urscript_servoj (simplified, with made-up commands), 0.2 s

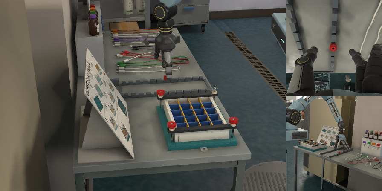R joints -19 47 -27 114 36 29 45, 643 -39 954, -2 -5 -100, 20 -98 4, 105, tips 0 -68 184, 30 118 163, 0 61 186, -30 127 155. Torso joints 662. Base. Camera 571 1829 1736, 9 -89 -44, -100 -9 -2
servoj([-0.3367, 0.8146, -0.4726, 1.9926, 0.6329, 0.5018, 0.7866])
rq_move(79)
set_thumb([0.000, -0.068, 0.184])
set_index([0.030, 0.118, 0.163])
set_middle([0.000, 0.061, 0.186])
set_ring([-0.030, 0.127, 0.155])
set_torso([0.662])
set_base([0.000, 0.000, 0.0000])

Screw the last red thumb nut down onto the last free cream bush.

servoj([-0.3731, 0.9103, -0.5288, 1.8319, 0.4921, 0.7573, 0.9383])
rq_move(90)
set_thumb([0.000, -0.067, 0.184])
set_index([0.030, 0.120, 0.161])
set_middle([0.000, 0.055, 0.187])
set_torso([0.661])
set_base([0.000, 0.000, -0.0003])
